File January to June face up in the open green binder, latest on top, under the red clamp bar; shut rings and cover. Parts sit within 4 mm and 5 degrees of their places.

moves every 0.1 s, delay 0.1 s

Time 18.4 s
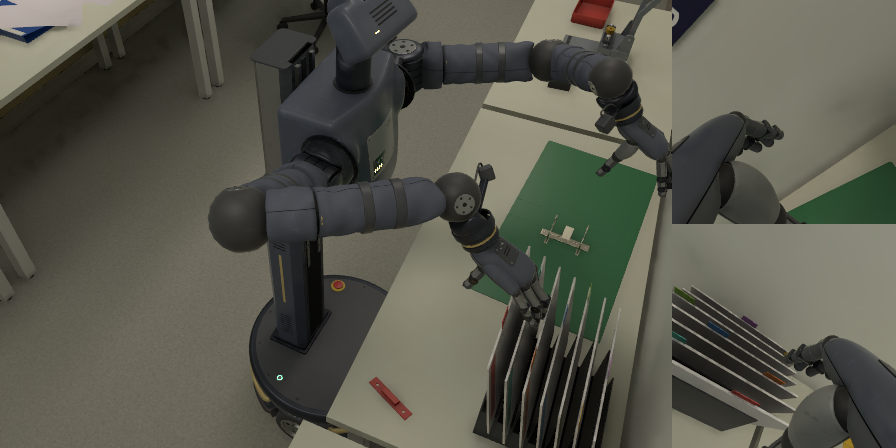C547 R568717410500600500589500454096t515488623i521606624m504606625r487607622l472604602e467667408 L645718481500600500411500546096t515512623i521394624m504394625r487393622l472396602e621705565

hold
R500498500 L500498500
R500492500e500492500 L500492500e500492500
R500483500e500483500 L500483500e500483500
R500476501e500478500 L499476500e500477500
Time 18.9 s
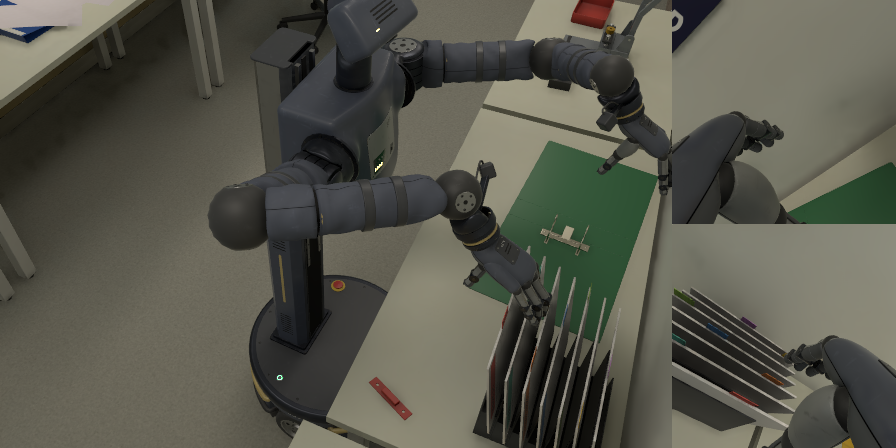C547 R568714410500600500589500454096t515488623i521606624m504606625r487607622l472604602e467666408 L645716481500600500411500546096t515512623i521394624m504394625r487393622l472396602e621704565

R499474501e500477501 L499474501e500476499
R499475500e500478501 L500475500e500477499
R500477500e500479500 L500477500e500478499
R501480500e500479500 L500480500e500480500
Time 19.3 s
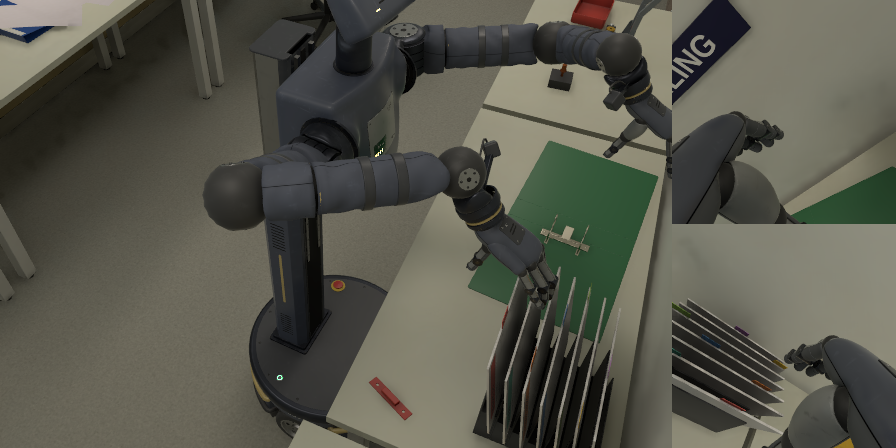C547 R568703410500600500589500454096t515488623i521606624m504606625r487607622l472604602e466656408 L645705481500600500411500546096t515512623i521394624m504394625r487393622l472396602e621694565

R500481500e500479500 L500481500e500480501
R500480500e500479500 L500480501e500480500
R500480500e500480500 L500480501e500480500
R500484500e500482499 L500485500e500483501
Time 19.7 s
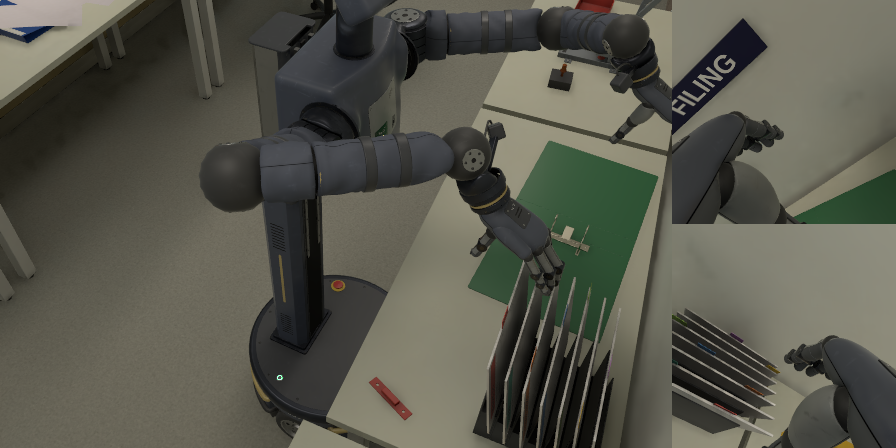C547 R568695410500600500589500454096t515488623i521606624m504606625r487607622l472604602e467647408 L645696481500600500411500546096t515512623i521394624m504394625r487393622l472396602e621685565

R500492500e500488498 L500492500e500489502
hold
hold
hold
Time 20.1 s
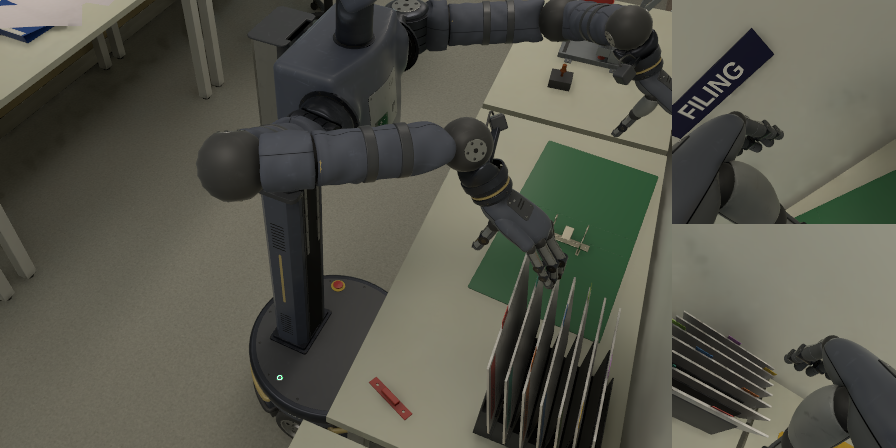C547 R568692410500600500589500454096t515488623i521606624m504606625r487607622l472604602e467642407 L645694481500600500411500546096t515512623i521394624m504394625r487393622l472396602e621680566

L500499500
hold
B500500491
B500500475
R499500499 L499500498 B500500459
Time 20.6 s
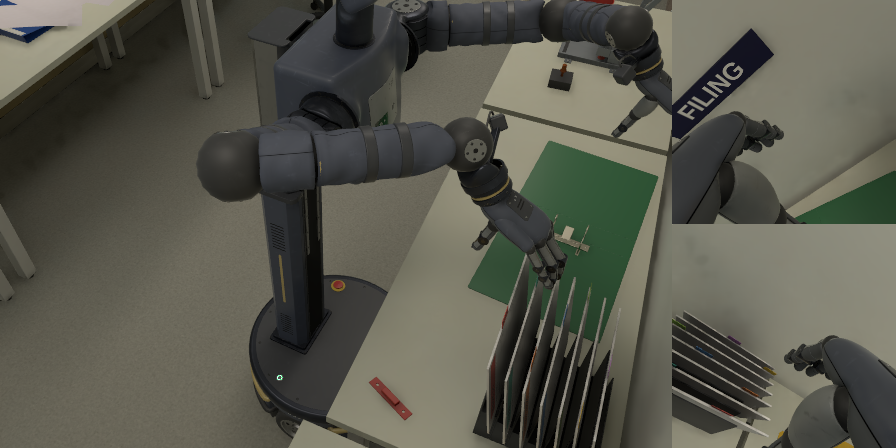C547 R568692410500600500589500454096t515488623i521606624m504606625r487607622l472604602e466642408 L645693480500600500411500546096t515512623i521394624m504394625r487393622l472396602e622680565

R497500498 B500500453
B500500459
B500500476
L502499503
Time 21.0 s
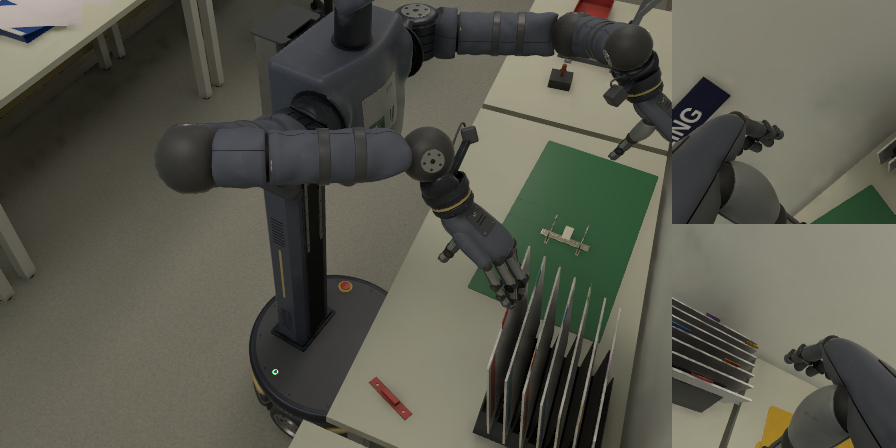C547 R552692402500600500582500443096t515488623i521606624m504606625r487607622l472604602e451642413 L637694461500600500418500557096t515512623i521394624m504394625r487393622l472396602e625680549

R504499504 L504500505
hold
hold
hold
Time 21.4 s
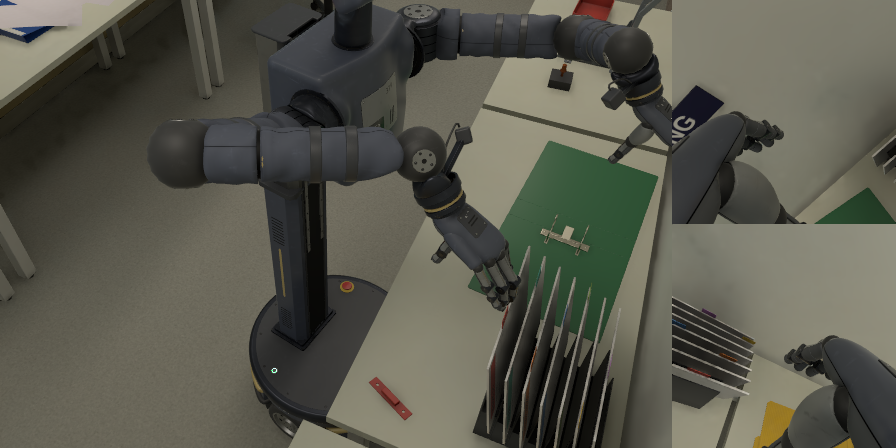C547 R551692402500600500581500442096t515488623i521606624m504606625r487607622l472604602e449642413 L637693461500600500419500558096t515512623i521394624m504394625r487393622l472396602e625680548

hold
hold
hold
hold
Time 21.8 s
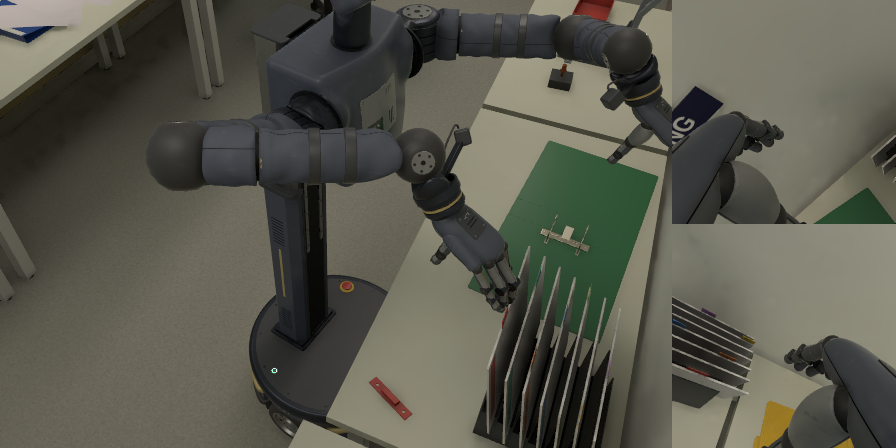C547 R550692401500600500581500442096t515488623i521606624m504606625r487607622l472604602e450642413 L636693460500600500419500558096t515512623i521394624m504394625r487393622l472396602e625680548

R500499500
R500498498500500498500
R500496496500501496500e495501502
R501493496500502494500e492501503
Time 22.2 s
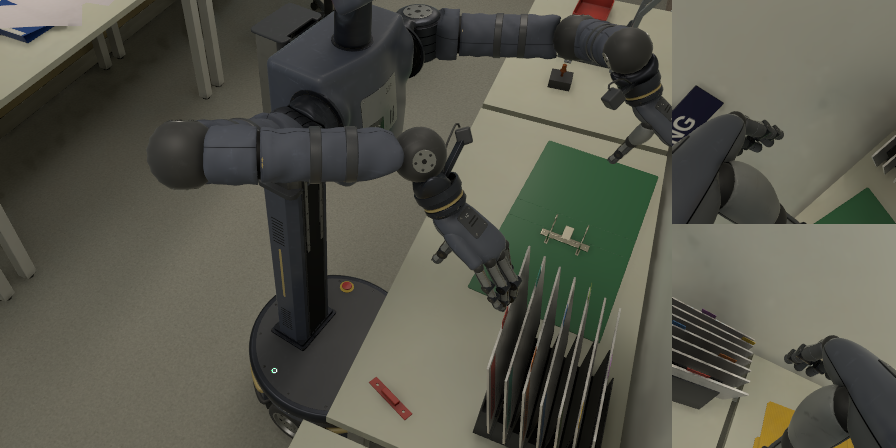C547 R551691402500600500581500442096t515488623i521606624m504606625r487607622l472604602e449642413 L637693461500600500419500558096t515512623i521394624m504394625r487393622l472396602e625680548

R501490495499502492500e491502503
R501489494499501491500e488504503
R501487492499501489500e487505504
R502484491500502487500e485506505
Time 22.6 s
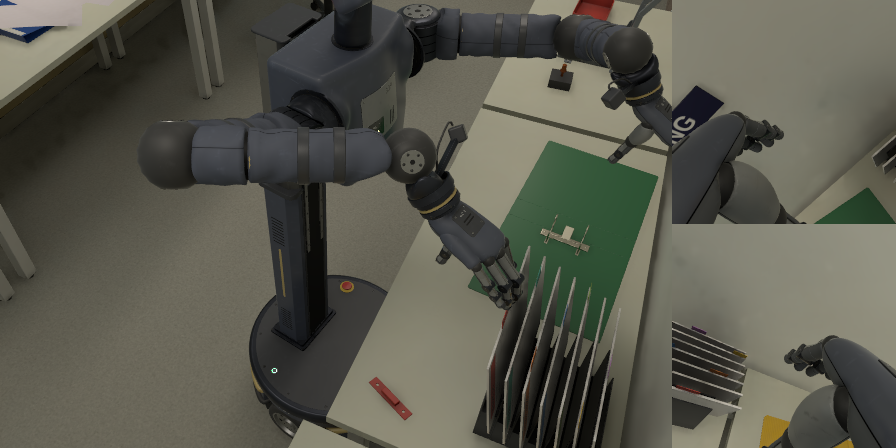C547 R552687399512599499580490440096t515488623i521606624m504606625r487607622l472604602e445643414 L637693461500600500419500558096t515512623i521394624m504394625r487393622l472396602e625680548

R502481491500502485500e484507505
R501478491499501483500e482509505
R500476491499501482500e481511505
R499474491498500481500e481513505
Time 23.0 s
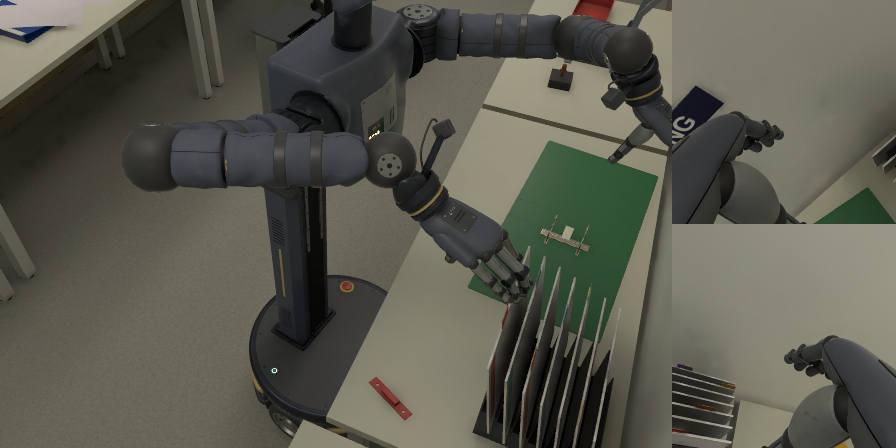C547 R553679395533594498574473439096t515488623i521606624m504606625r487607622l472604602e438646417 L637693461500600500419500558096t515512623i521394624m504394625r487393622l472396602e625680548

R498472490497498479500e481516504
R498470490495497478500e481519503
R497468491493496477500e483523501
R496467493490493477500e485526499
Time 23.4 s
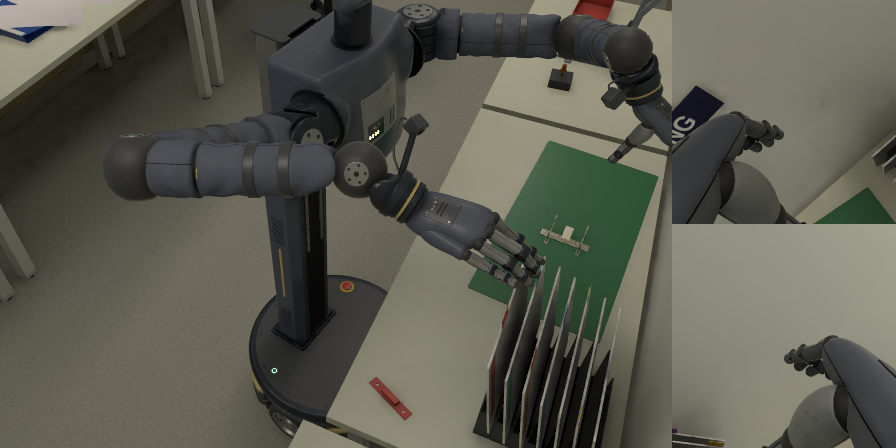C547 R554669391557582496565452441096t515488623i521606624m504606625r487607622l472604602e430653418 L637693461500600500419500558096t515512623i521394624m504394625r487393622l472396602e625680548

R495467496487491477500e487530496
R495470500484490477500e491531494
R496473506480488478500
R497478514477485479500
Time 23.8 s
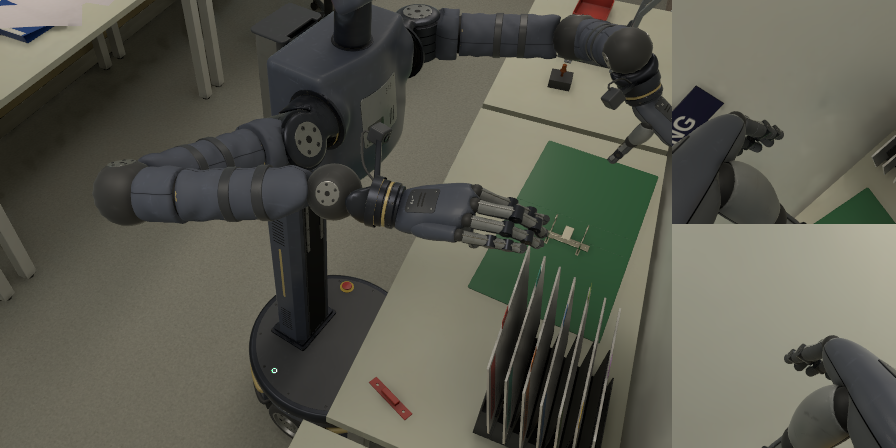C547 R553652389584554491547420462096t515488623i521606624m504606625r487607622l472604602e425665417 L637693461500600500419500558096t515512623i521394624m504394625r487393622l472396602e625680548

R499483523475483480500e506533486
R500489532474482482500e509532485
R501496541472480484500e513528484
R502505547471478487500e518522483
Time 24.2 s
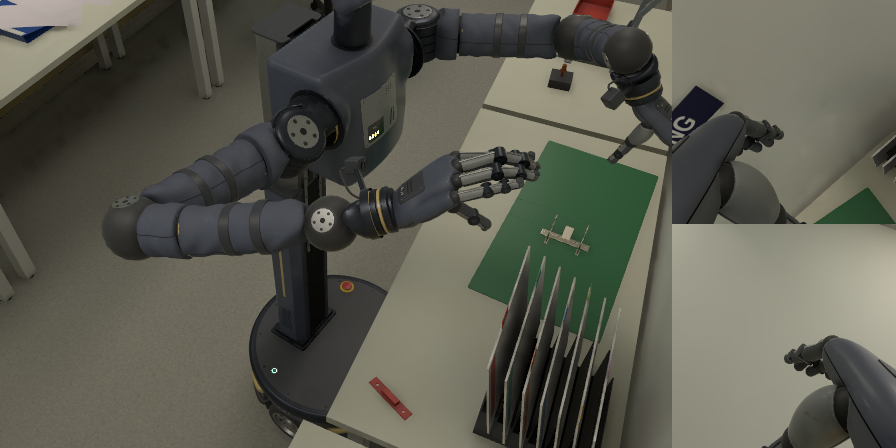C547 R552643398597525499525403503096t515488623i521606624m504606625r487607622l472604602e426678412 L637693461500600500419500558096t515512623i521394624m504394625r487393622l472396602e625680548

R502513552470476489500e522517483
R501521555469475491500e524514483
R499529555468474493500e526510484 Le499499500
R496537552467473496500
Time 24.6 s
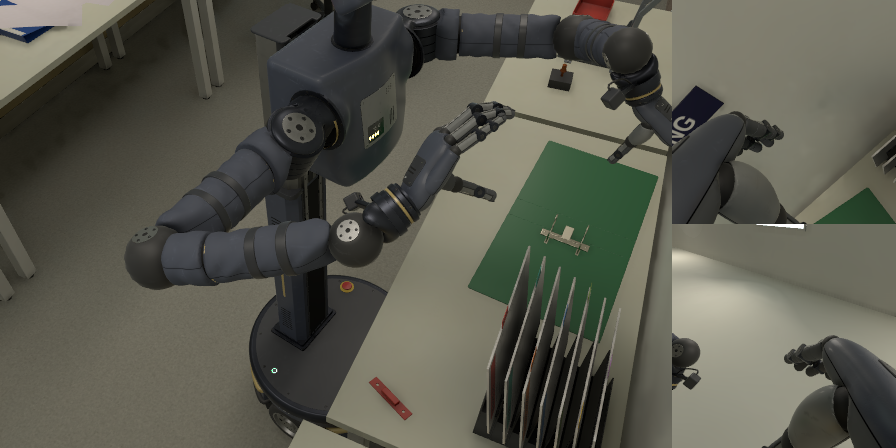C547 R553646418597513521503411545096t515488623i521606624m504606625r487607622l472604602e435686405 L637693461500600500419500558096t515512623i521394624m504394625r487393622l472396602e625680548

R493543547467473498500
R491548540467474501500
R489549530466475503500
R487550520467476505500
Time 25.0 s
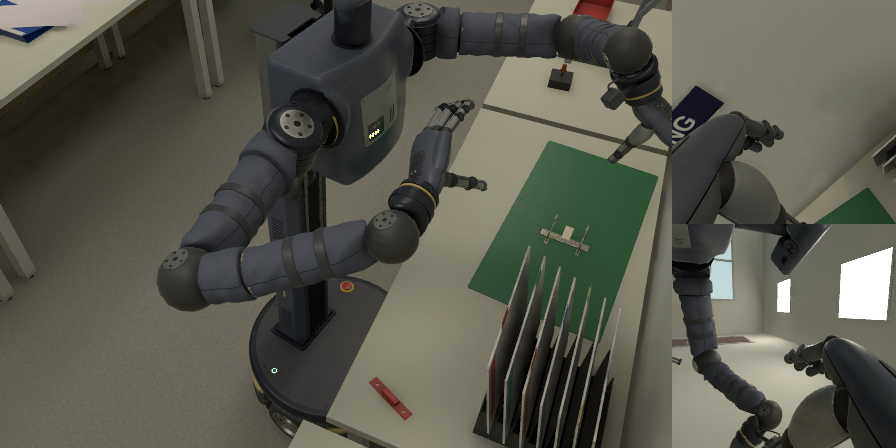C547 R550666442582528550470447579096t515488623i521606624m504606625r487607622l472604602e447691398 L637693461500600500419500558096t515512623i521394624m504394625r487393622l472396602e625680548

R486549510468477506500
R485546501468479507500
R484540492469482509500
R484534485471484510500
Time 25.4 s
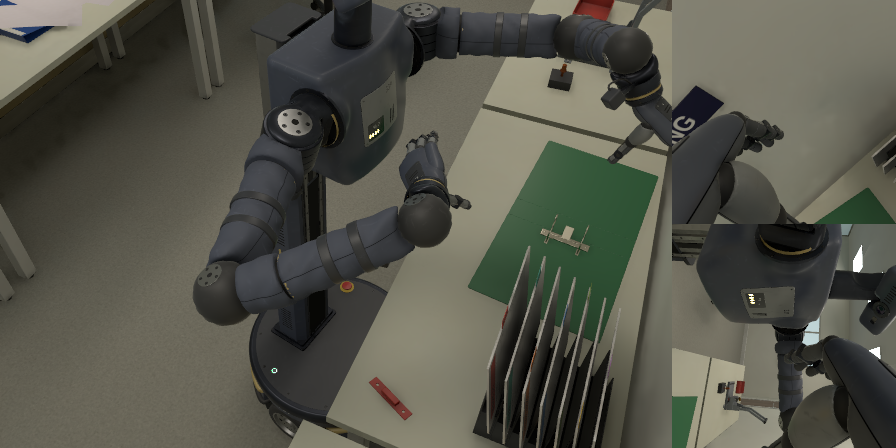C547 R543688448560560553445483582096t515488623i521606624m504606625r487607622l472604602e460693394 L637693461500600500419500558096t515512623i521394624m504394625r487393622l472396602e625680548

R484528480473486510500
R485522477474488510500
R486516476476490510500
R488511476479492510500
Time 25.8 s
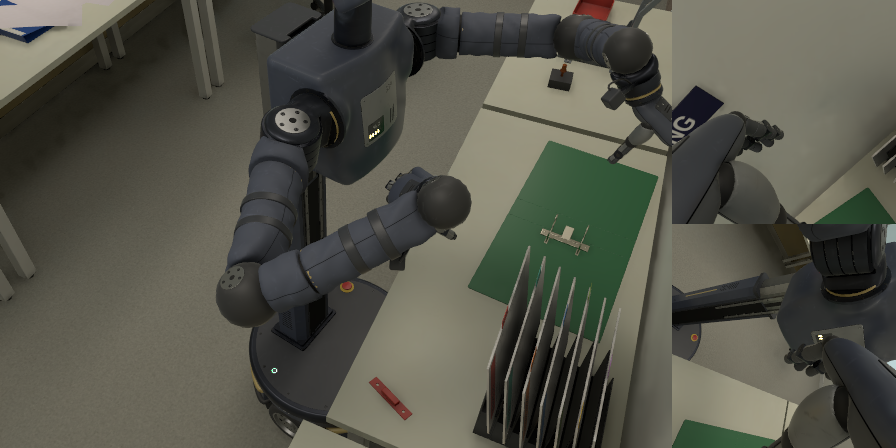C547 R536702439540585534429505571096t515488623i521606624m504606625r487607622l472604602e469691393 L637693461500600500419500558096t515512623i521394624m504394625r487393622l472396602e625680548

R489506478482493509500
R491503481485495507500e481426509 Le499500500
R493501484488497506500e472402517
R491499483490499505500
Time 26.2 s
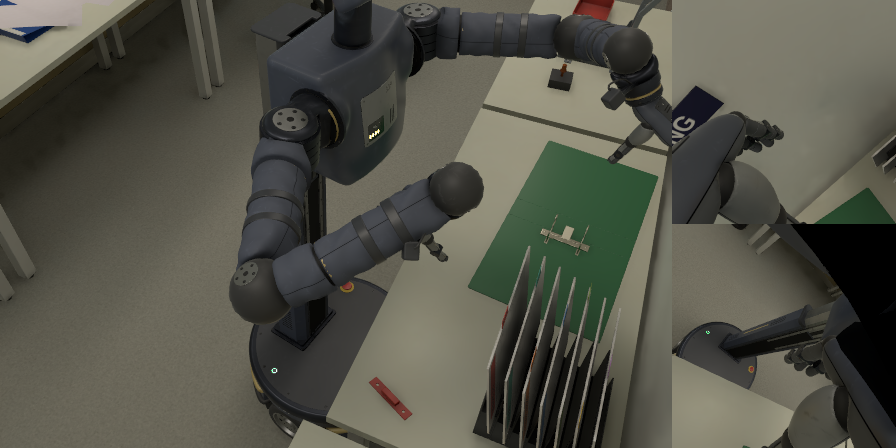C547 R532706430526595514421513559096t515488623i521606624m504606625r487607622l472604602e473686392 L637694461500600500419500558096t515512623i521394624m504394625r487393622l472396602e625680548

R489498482491500504500
R490499485
hold
hold
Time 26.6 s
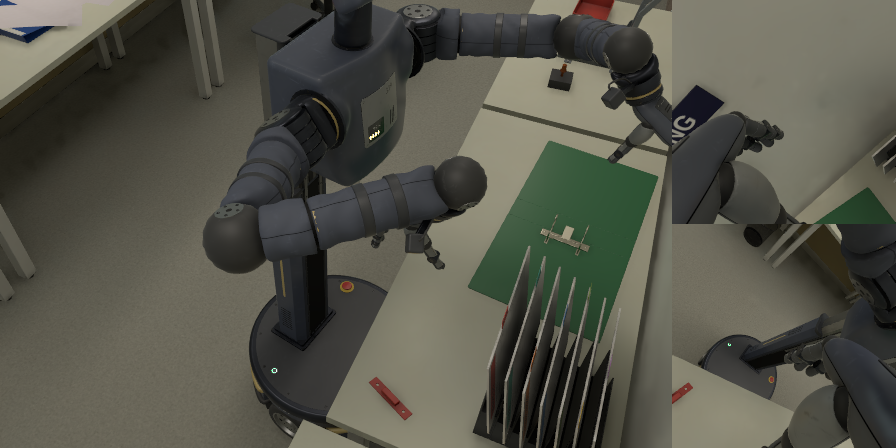C547 R529705425521598505419515557096t515488623i521606624m504606625r487607622l472604602e466665397 L637693461500600500419500558096t515512623i521394624m504394625r487393622l472396602e625680548

hold
hold
hold
hold
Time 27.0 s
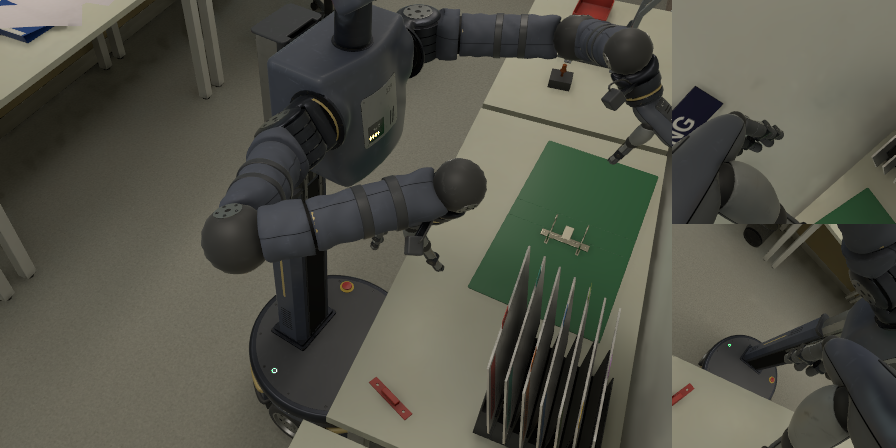C547 R529706424521598505419515557096t515488623i521606624m504606625r487607622l472604602e466665397 L637694461500600500419500558096t515512623i521394624m504394625r487393622l472396602e625680548

R499500501
hold
hold
hold
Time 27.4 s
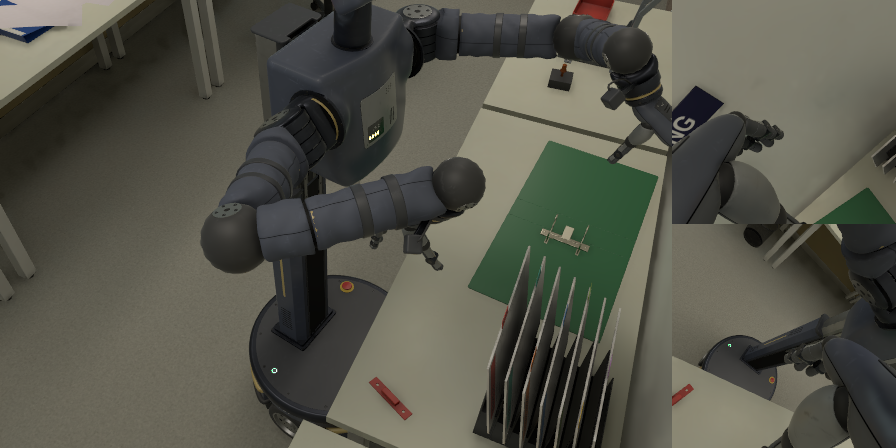C547 R529706425521598505419515557096t515488623i521606624m504606625r487607622l472604602e466665397 L637693461500600500419500558096t515512623i521394624m504394625r487393622l472396602e625680548

hold
R500503500t500508501i500492501m500492500r500492500l500494503 L502505503t500492501i500508501m500508500r500508500l500506503
R500508500t500512501i500488501m500488500r500488500l500491505 L506512507501500500500t500489501i500512501m500512500r500512500l500509505
R501515501t500512501i500487501m500488500r500488500 L512523514502499500500t500488501i500513501m500512500r500512500
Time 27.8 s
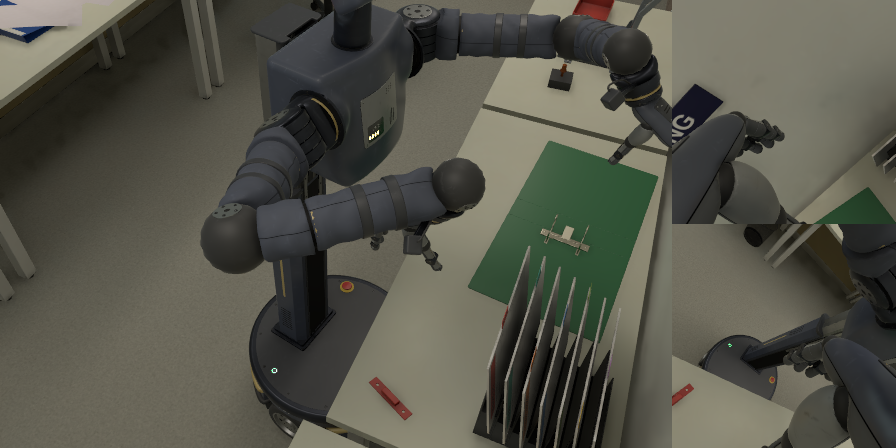C547 R529706425521598505419515557094t515492624i521600625m504602625r488602622l472601604e466665396 L637695461500600500419500558094t515508624i521400625m504398625r488398622l472399604e625680548

R501521502499500500500t500512500i500489500m500488500r500488500l501494503 L517533521502498501500t500488500i500511500m500512500r500512500l501506503
R501527502499501499500t500512500i500489500m500488500r500488500l501491503 L521542527502498501500t500494501i500502500m500501500r500506500l501505502
R501531502t500512500i500489500m500488500r500488500l501490502 L524547530502498501500t500482500i500508500m500505500r500506500l500506502
R500533502t500512500i500489500m500488500r500488500l500489501e499508498 L525549531502498501500t500497500i500501500m500501500
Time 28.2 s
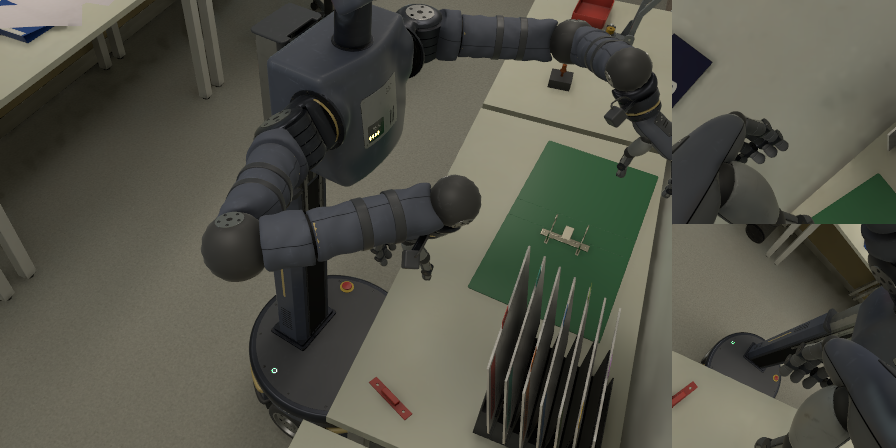C547 R529716425522597504420516557063t515508624i521585626m504586625r488586622l473590609e466668396 L645710471499600503417497556071t515495625i521410626m504409625r488411622l473407608e627688557

R500534502500500499500t500511500i500488500m500488500r500488500l500488500 L524550530503499501500t500486499i500508500m500506500r500502500
R501534502t500510500i500488500m500488500r500488500l500488500 L524550530503499501500t500506500i500499500m500503500
R501534501t500509500i500487500m500488500r500488500l500488500 L524550531502498502500t500505500m500502500e496516529
R500534501t500509500i500494500m500490500r500495500l500488500 L524550531501498502500
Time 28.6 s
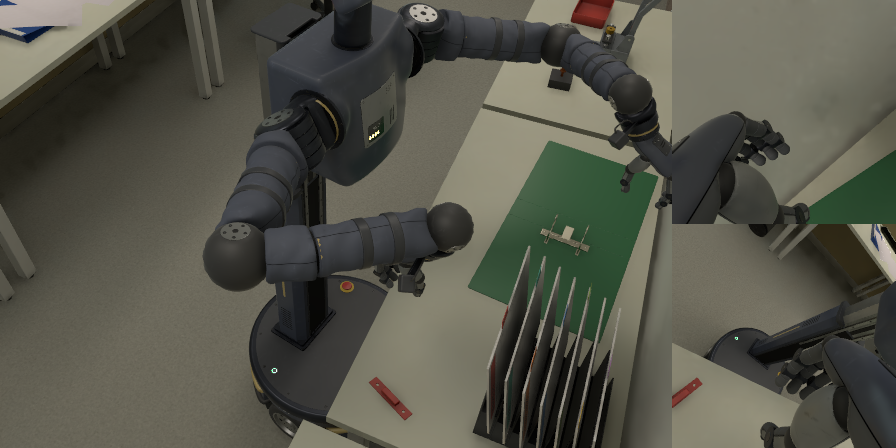C547 R529731426523597504420517557035t515521624i521570626m504571625r488571622l473575609e466672395 L655731484497600507416494554058t515487625i521415626m504414625r488413622l472411609e627699571

R500533501500500499500t500509500i500494500m500495500r500495500l500495500 L524550531502499502500
R500533501t500504500m500497500r500496500l500496500 L524551531502499501500
R500534499500500500500t500500499i500498500 L524550530502499501500
R500534498t500504499i500496499m500497500e507507498 L524550530501498501500
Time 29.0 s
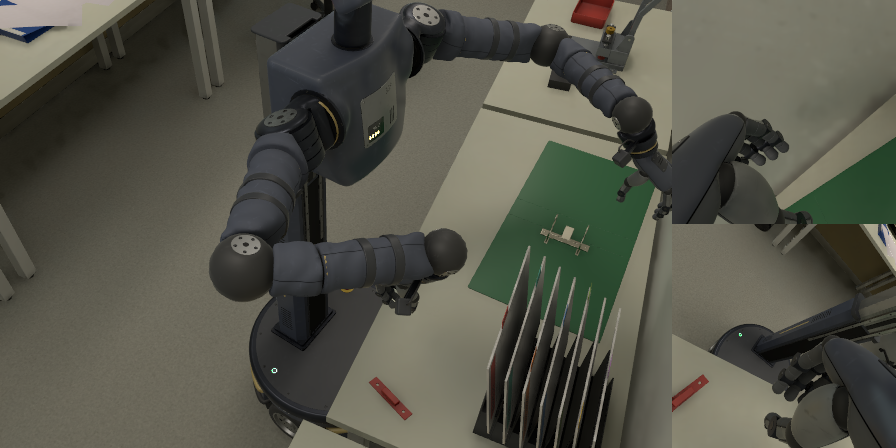C547 R530746426523597504420517557019t515529625i521563626m504564626r488564622l473566609e467677394 L666753497494599510415490552064t515492625i521413626m504414625r488413622l472411609e624706582

R499532497500500501500t500502500i500500499m500499500e507506498 L525550530501498501500
R499528496t500503499i500498499m500499499e509506499 L524550531502498501500
R498523496500499501500t500500501i500501501m500501500e506507499 L524550530
R498516497i500501501 L524550530502499500500
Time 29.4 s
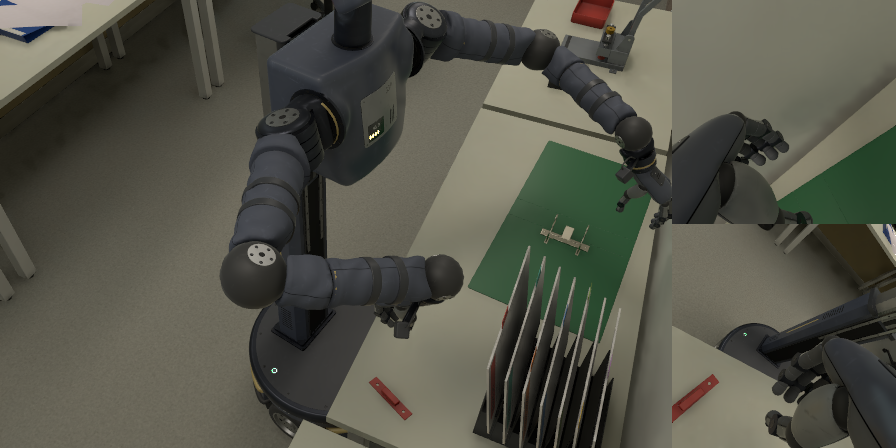C547 R529759425522597504420516557015t515532624i521561625m504562625r488563622l473565609e471680393 L676775510492599512414487550064t515492625i521413626m504414625r488413622l472411609e621712587

R499510499 L524548529502498500500
R500505500 L521544526502498501500
L518537522e498510490
L513526516
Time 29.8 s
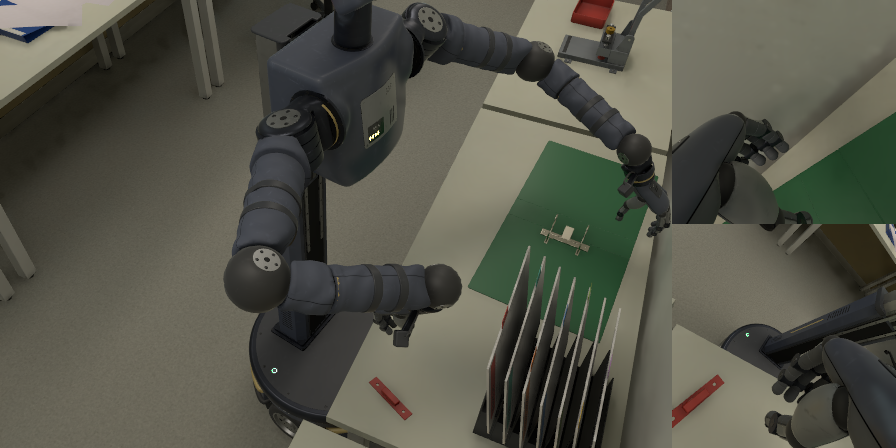C547 R529763424522598504419516557017t515531625i521563626m504563625r488563622l473565609e472682392 L686795522490598515414484548064t515492625i521413626m504414625r488413622l472411609e620718585

L509516510
L503508505
L501502501501499500500
L500499500
